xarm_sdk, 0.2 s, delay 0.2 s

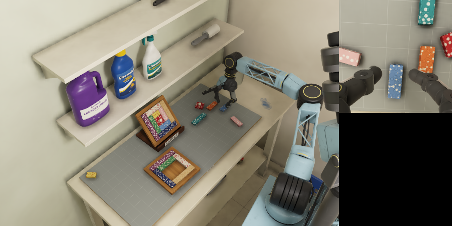R 617 -530 88, 3 21 -98, 99 -15 -1, 42, tips 0 -34 176, 30 125 157, 0 31 178, -30 125 157. Base. Camera 25 853 1494, 41 -57 -71, -83 -56 -3
arm.set_servo_cartesian([617.3, -529.8, 87.7, -179.7, -12.0, 81.3])
arm.set_gripper_position(237)
arm.move_thumb(0.0, -34.2, 175.7)
arm.move_index(30.3, 125.1, 156.6)
arm.move_middle(0.0, 31.5, 178.1)
arm.move_ring(-30.3, 125.1, 156.6)
base.move(0.0, 0.0, 0.0)

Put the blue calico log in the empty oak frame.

arm.set_servo_cartesian([616.7, -572.3, 66.5, -179.8, -11.6, 81.3])
arm.set_gripper_position(235)
arm.move_thumb(0.0, -33.7, 175.3)
arm.move_index(30.3, 124.8, 156.0)
arm.move_middle(0.0, 32.3, 178.0)
arm.move_ring(-30.3, 124.8, 156.0)
base.move(-0.1, 0.0, 0.0)
